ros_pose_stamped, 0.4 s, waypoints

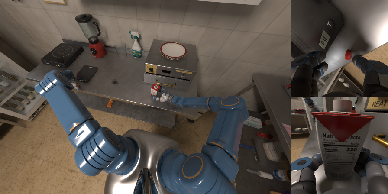R 513 43 43, 30 93 -20, 95 -31 0, 50, tips 0 -38 116, 15 35 117, -15 35 117. L 440 757 52, 30 44 -85, -69 -51 -51, 55, tips 0 40 116, 15 -38 117, -15 -38 117. Camera 47 17 729, 51 13 -85, 25 -97 0
right_pose: {position: {x: 0.5130, y: 0.0430, z: 0.0430}, orientation: {x: -0.627, y: -0.457, z: -0.510, w: 0.371}}
right_gripper: {position: 0.0501}
right_thumb: {thumb_x: 0.0000, thumb_y: -0.0379, thumb_z: 0.1156}
right_index: {index_x: 0.0155, index_y: 0.0347, index_z: 0.1169}
right_middle: {middle_x: -0.0150, middle_y: 0.0349, middle_z: 0.1171}
left_pose: {position: {x: 0.4399, y: 0.7567, z: 0.0516}, orientation: {x: -0.868, y: 0.413, z: -0.041, w: 0.272}}
left_gripper: {position: 0.0547}
left_thumb: {thumb_x: 0.0000, thumb_y: 0.0396, thumb_z: 0.1159}
left_index: {index_x: 0.0149, index_y: -0.0379, index_z: 0.1172}
left_middle: {middle_x: -0.0155, middle_y: -0.0377, middle_z: 0.1173}

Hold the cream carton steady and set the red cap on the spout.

right_pose: {position: {x: 0.5133, y: 0.0429, z: 0.0426}, orientation: {x: -0.627, y: -0.457, z: -0.510, w: 0.372}}
right_gripper: {position: 0.0349}
right_thumb: {thumb_x: 0.0000, thumb_y: -0.0286, thumb_z: 0.1139}
right_index: {index_x: 0.0146, index_y: 0.0282, index_z: 0.1153}
right_middle: {middle_x: -0.0155, middle_y: 0.0275, middle_z: 0.1155}
left_pose: {position: {x: 0.4592, y: 0.7732, z: 0.0534}, orientation: {x: -0.868, y: 0.413, z: -0.041, w: 0.272}}
left_gripper: {position: 0.0552}
left_thumb: {thumb_x: 0.0000, thumb_y: 0.0398, thumb_z: 0.1159}
left_index: {index_x: 0.0150, index_y: -0.0382, index_z: 0.1168}
left_middle: {middle_x: -0.0155, middle_y: -0.0380, middle_z: 0.1169}
